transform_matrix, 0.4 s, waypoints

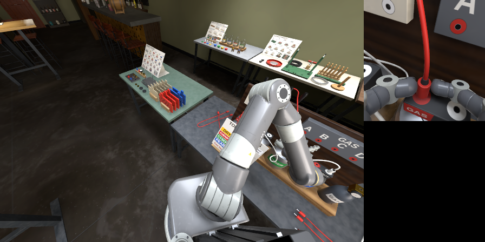R 249 -578 1004, 67 -62 -41, -65 -76 9, 17, tips 0 -21 158, 30 118 163, 0 18 159, -30 116 164. Base. Camera 16 142 1668, 62 -12 -77, -19 -98 0
matrix: 0.369 -0.647 0.667 0.249 -0.210 -0.757 -0.619 -0.578 0.906 0.088 -0.415 1.004; gripper: 0.017; thumb: 0.000 -0.021 0.158; index: 0.030 0.118 0.163; middle: 0.000 0.018 0.159; ring: -0.030 0.116 0.164
base: 0.000 0.000 0.000

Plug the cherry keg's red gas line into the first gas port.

matrix: 0.534 -0.629 0.565 0.248 -0.348 -0.772 -0.532 -0.578 0.771 0.087 -0.631 1.003; gripper: 0.022; thumb: 0.000 -0.024 0.158; index: 0.030 0.124 0.157; middle: 0.000 0.021 0.160; ring: -0.030 0.131 0.151
